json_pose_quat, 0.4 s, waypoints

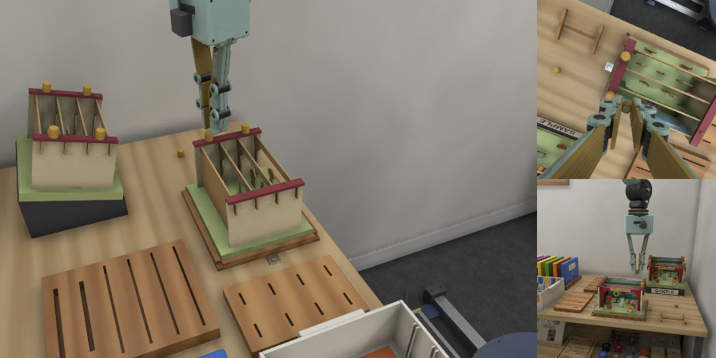R 694 -490 196, 1 -2 -100, -26 97 -2, 14. Base. Camera 921 273 639, -32 -74 -59, -92 40 1
{"arm": {"position": [0.694, -0.490, 0.196], "rotation": [0.002, -0.129, 0.992, -0.008], "gripper": 0.014}, "base": [0.000, 0.000, 0.000]}

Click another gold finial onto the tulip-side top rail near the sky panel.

{"arm": {"position": [0.707, -0.366, 0.201], "rotation": [0.001, -0.129, 0.992, 0.000], "gripper": 0.000}}
